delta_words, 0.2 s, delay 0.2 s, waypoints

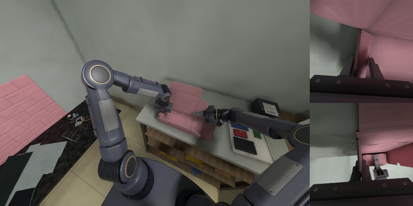R 265 568 416, -83 42 37, -41 1 -91, 2. L 58 593 434, 5 99 12, 93 0 -37, 37. Base. Camera 619, 0 75 67, 100 0 0

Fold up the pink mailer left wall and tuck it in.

R near 1 tipaway 0 close 2 L right 3 away 8 tipaway 8 cw 2 tipright 3 close 1 B500500500
